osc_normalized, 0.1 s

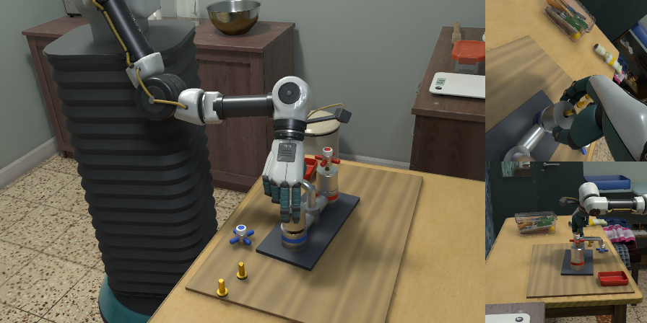R 455 -455 107, 0 0 -100, -8 -100 0, 41, tips 15 19 124, 24 74 125, 6 75 125, -10 40 61, -21 39 55. Base. Camera 512 -1253 682, -16 85 -50, 99 15 -7

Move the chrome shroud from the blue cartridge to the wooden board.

[0.002, 0.001, 0.057, 0.000, 0.000, 0.000, 0.45, 0.000, 0.000, 0.000, 0.000, 0.000, 0.000, 0.000, 0.000, 0.000, 0.000, 0.000, 0.000, 0.000, 0.000, 0.000, 0.000, 0.000, 0.000]
